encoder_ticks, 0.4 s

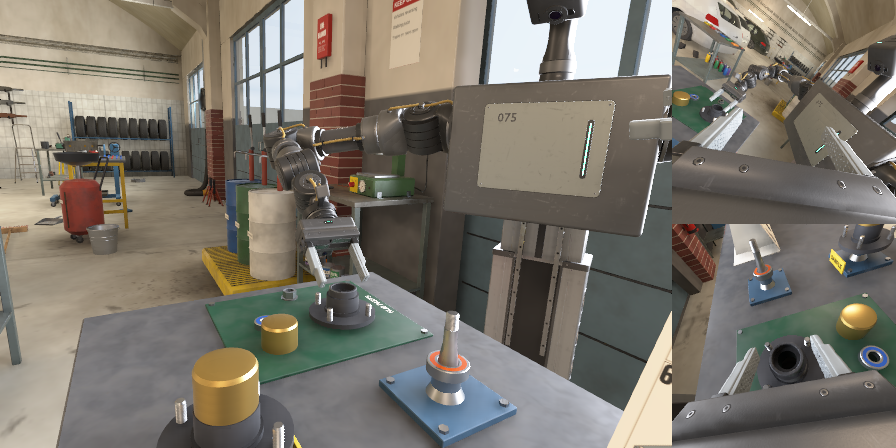R joints 57 76 -75 134 -29 -7 -107, 429 -238 77, 40 69 -60, 87 -49 0, 72. L joints 46 45 -6 129 -59 47 -68, 350 159 357, -29 -95 -7, -89 24 38, 110. Torso joints 716. Base. Camera 963 131 314, -79 -57 -21, -59 81 3
2694,2911,1191,3569,1718,1969,828,72,2577,2564,1978,3518,1382,2586,1273,110,716,0,0,2048

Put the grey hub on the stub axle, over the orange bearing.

2677,2916,1185,3565,1735,1969,809,72,2577,2564,1978,3519,1382,2586,1273,110,716,0,0,2048
